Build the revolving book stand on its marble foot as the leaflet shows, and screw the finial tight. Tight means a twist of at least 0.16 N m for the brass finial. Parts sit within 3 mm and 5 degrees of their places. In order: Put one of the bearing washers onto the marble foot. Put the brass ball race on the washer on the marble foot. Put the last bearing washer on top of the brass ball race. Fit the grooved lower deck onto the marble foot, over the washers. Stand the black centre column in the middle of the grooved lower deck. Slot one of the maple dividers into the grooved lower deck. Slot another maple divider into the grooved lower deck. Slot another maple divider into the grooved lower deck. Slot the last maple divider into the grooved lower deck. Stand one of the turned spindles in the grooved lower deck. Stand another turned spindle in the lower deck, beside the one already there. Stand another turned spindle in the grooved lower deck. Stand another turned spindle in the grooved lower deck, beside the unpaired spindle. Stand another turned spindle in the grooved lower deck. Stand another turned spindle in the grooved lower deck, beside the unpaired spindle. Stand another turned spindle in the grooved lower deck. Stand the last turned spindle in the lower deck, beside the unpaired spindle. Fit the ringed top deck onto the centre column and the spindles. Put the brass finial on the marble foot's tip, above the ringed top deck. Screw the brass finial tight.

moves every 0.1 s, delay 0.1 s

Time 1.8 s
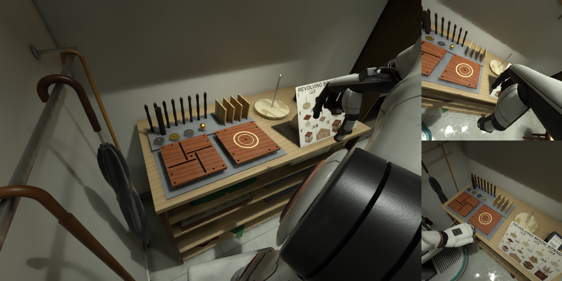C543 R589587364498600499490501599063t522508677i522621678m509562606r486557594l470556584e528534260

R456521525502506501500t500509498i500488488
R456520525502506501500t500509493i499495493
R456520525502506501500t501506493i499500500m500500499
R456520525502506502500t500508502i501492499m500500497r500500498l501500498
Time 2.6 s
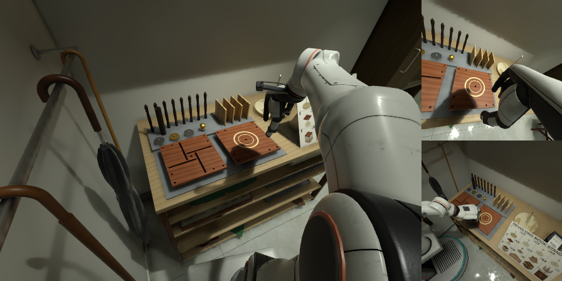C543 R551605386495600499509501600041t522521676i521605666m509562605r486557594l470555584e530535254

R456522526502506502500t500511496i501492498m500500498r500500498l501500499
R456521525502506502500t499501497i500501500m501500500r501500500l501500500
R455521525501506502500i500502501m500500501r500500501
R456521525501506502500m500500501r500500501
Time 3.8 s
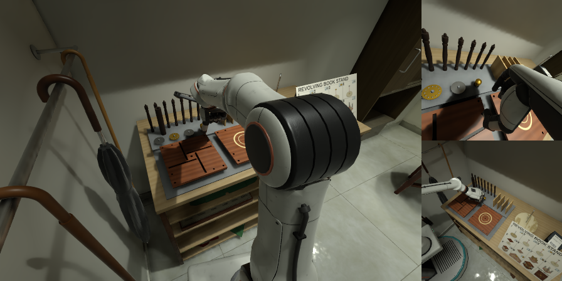C543 R494633419490599503535501594037t521526665i522606666m509562606r486557594l470555585e525538291

R459520523502505502500
R461519522502505501500
R468515518501505501500
R477510513501503501500
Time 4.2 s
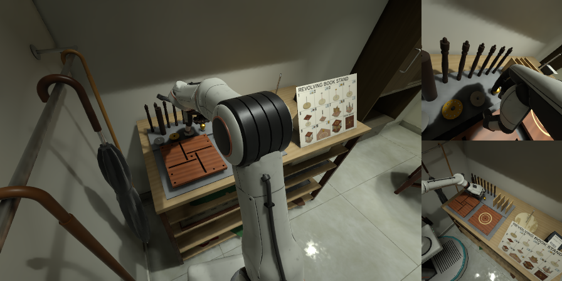C543 R476642429489599505543500590037t521526665i522606666m509562606r486557594l470555585e515546305

R487506508
R496502503501501501500
hold
hold
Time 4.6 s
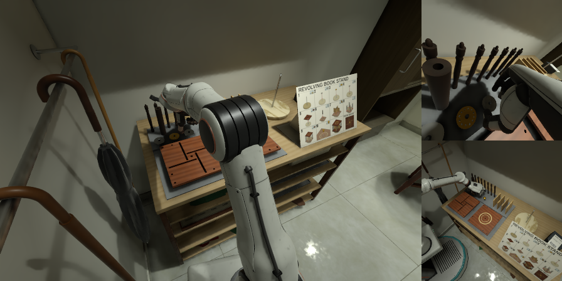C543 R469646433488599506546500589037t521526665i522606666m509562606r486557594l470555585e510550311

hold
hold
R502498499
R502497499
R502497499
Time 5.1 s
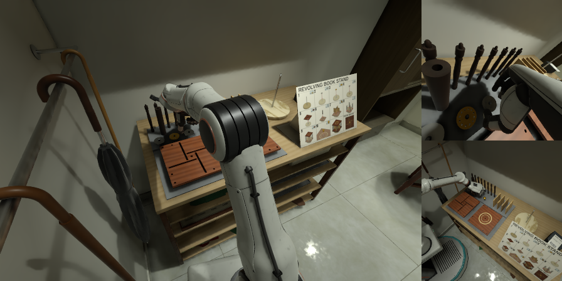C543 R469646433488599506546500589037t521526665i522606666m509562606r486557594l470555585e511550310

hold
hold
hold
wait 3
R503509499
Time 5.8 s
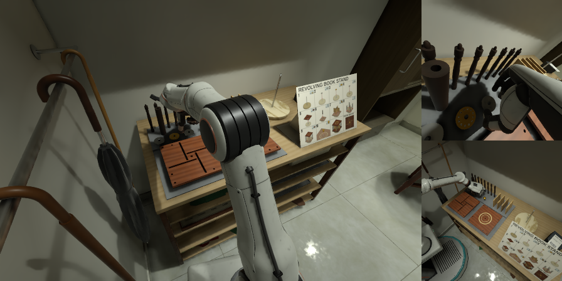C543 R469645433488599506546500589037t521526665i522606666m509562606r486557594l470555585e511550310

R504519500
R504522500
R503517499t501502496i501498497
R503512498t500503499i500497499m500500499r500500499l500500499
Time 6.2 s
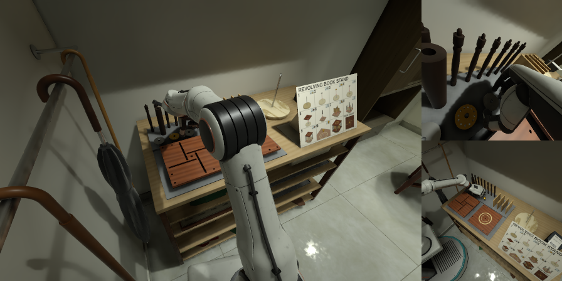C543 R470653433488599506546500589037t521526665i522606666m509562606r486557594l470555585e510551312

R502506499t501501497i500499498m500501500r500500499l501500500
Rm500500501r499500500l501500500
R501503500t501501495i501499495m500500501r500500501l500500501
Rt501505493i501496493
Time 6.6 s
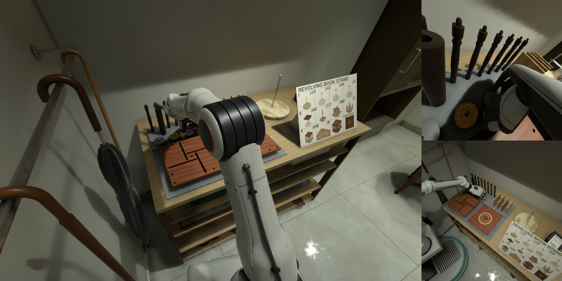C543 R470655433488599506546500589034t522528661i522604663m509562606r486557594l470555585e510552313

Ri501496494
R501498499t501504497i501496497
Rt499498503i500501500l501500499
Rt499500503i500499500m500500498r500500498l501500498
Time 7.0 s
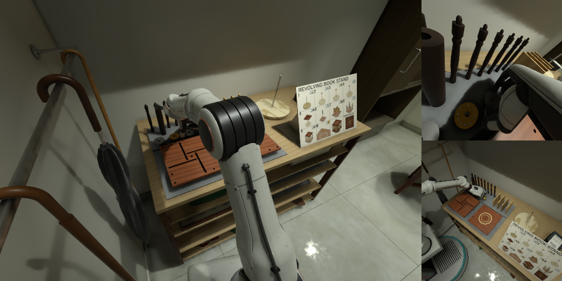C543 R471656434488599506546500589027t523533655i523600656m509562606r486557594l470555585e510552313

Rt499501503i500498500m500499495r500500496l501500496
Rt501504498i501496499r500500496
Rt501504497m500500495r500500496l500500496
Rm500500496r500500496l500501497
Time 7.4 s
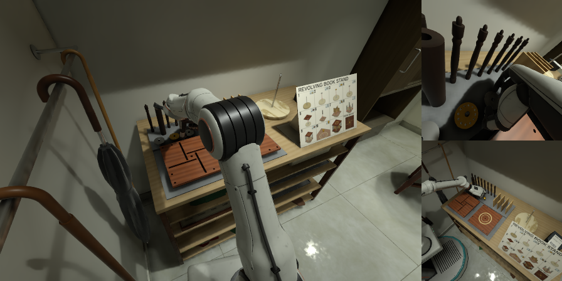C543 R470655434488599506546500589026t523533657i524599656m509561601r486557590l470556581e510552313

Rt500502498i500497499m500500496r500501496l500501497
Rm500501497l500501498
R501497499t500503499i500495499r499502498
R501494499
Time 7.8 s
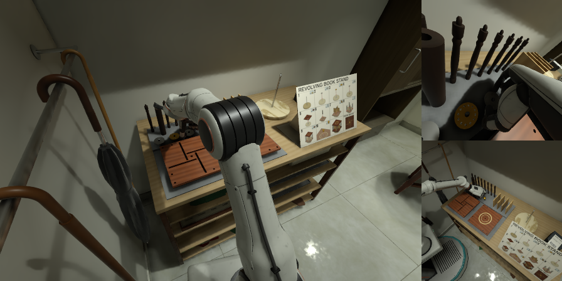C543 R470655434488599506546500589026t523534655i524599656m509562596r486558586l469557578e510552313

R501490499
R501487499t500505499i501494498m500500498r500501498l501501499
R501485499i501493498m500500497r500501497l501501498
R502484500t500506499m500501496r500501497l500501497
